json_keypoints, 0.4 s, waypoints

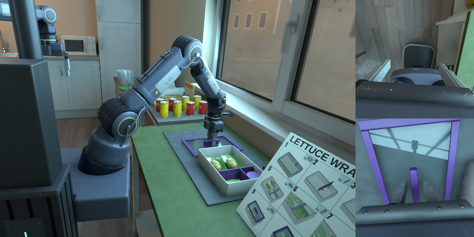R 293 -625 32, 0 0 -100, -99 -16 0, 35. L 368 82 344, 0 0 -100, 0 -100 0, 110. Base. Camera -677 -254 530, 92 -18 -35, -18 -98 5
{"right": {"points": [292.7, -625.6, 152.3, 320.0, -621.0, 32.3, 265.7, -629.7, 32.2]}, "left": {"points": [368.1, 81.9, 463.6, 367.9, 17.0, 343.6, 367.9, 147.0, 343.7]}, "base": [0.0, 0.0, 0.000]}

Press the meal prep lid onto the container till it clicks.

{"right": {"points": [292.1, -625.0, 152.7, 302.3, -623.5, 32.7, 282.5, -626.6, 32.7]}, "left": {"points": [368.0, 81.8, 463.5, 367.9, 16.8, 343.5, 367.9, 146.8, 343.6]}, "base": [-0.1, -0.1, 0.001]}
